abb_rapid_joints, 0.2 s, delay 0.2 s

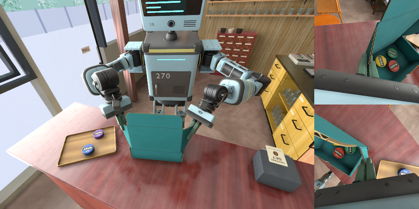R joints 96 34 -65 83 82 -96 3, 566 -193 182, 20 18 -96, 68 -73 1, 2. L joints 90 38 -75 101 67 -55 22, 575 77 151, 55 -51 -66, -69 -72 -1, 2. Torso joints 507. Base. Camera 964 -2 612, -79 -9 -61, -8 100 -4
T_ROB_R: MoveAbsJ [96.1,34.4,-65.2,82.8,82.2,-96.0,2.8], vmax, fine, tool0;
T_ROB_R: g_MoveTo 2.3;
T_ROB_L: MoveAbsJ [90.0,38.2,-74.5,101.5,66.8,-54.8,21.7], vmax, fine, tool0;
T_ROB_L: g_MoveTo 2.3;
Set_torso [506.7];
Set_base [0.0,0.0,0.0];

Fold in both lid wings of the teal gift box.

T_ROB_R: MoveAbsJ [96.5,35.8,-67.2,91.0,77.8,-94.7,25.0], vmax, fine, tool0;
T_ROB_R: g_MoveTo 0.4;
T_ROB_L: MoveAbsJ [89.1,34.6,-75.8,109.0,45.3,-66.1,49.6], vmax, fine, tool0;
T_ROB_L: g_MoveTo 0.0;
Set_base [-0.1,0.1,0.0];
